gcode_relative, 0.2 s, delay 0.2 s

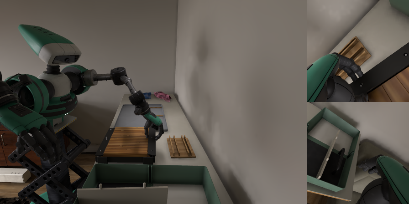R 401 -524 297, -1 0 -100, 100 -2 -1, 96, tips 15 -12 123, 21 106 124, 4 106 125, -13 107 122, -28 104 102. L 612 -38 106, -15 5 -99, -98 -14 14, 32, tips 15 -22 124, 24 -69 125, 6 -69 125, -11 -42 56, -22 -42 51. Base. Camera 767 -884 566, -17 94 -30, 98 18 0

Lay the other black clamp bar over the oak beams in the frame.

T2 G91 G1 X0.0 Y0.0 Z0.0 A0.0 B0.0 C0.0 S34.9
T2 M100 (thumb) -0.1 1.0 0.2
T2 M100 (index) 0.0 -3.5 0.2
T2 M100 (middle) 0.2 -3.4 0.1
